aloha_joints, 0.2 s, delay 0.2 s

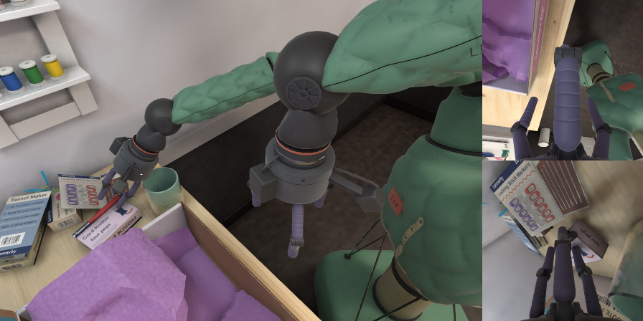R joints -10 80 5 25 -14 34 71, 884 14 60, 61 24 -76, -64 -42 -65, 38. L joints -9 15 12 99 -23 59 22, 497 168 201, 0 0 -100, 0 -100 0, 102. Torso joints 123. Camera 555 419 572, 4 -72 -69, -100 -4 -2
[-0.155, 0.258, 0.216, 1.723, -0.405, 1.037, 0.380, 1.00, -0.167, 1.399, 0.083, 0.435, -0.239, 0.590, 1.239, 0.37, 0.123]

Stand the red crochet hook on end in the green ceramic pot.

[-0.155, 0.258, 0.216, 1.722, -0.405, 1.038, 0.379, 1.00, -0.166, 1.410, 0.080, 0.430, -0.244, 0.592, 1.240, 0.00, 0.123]
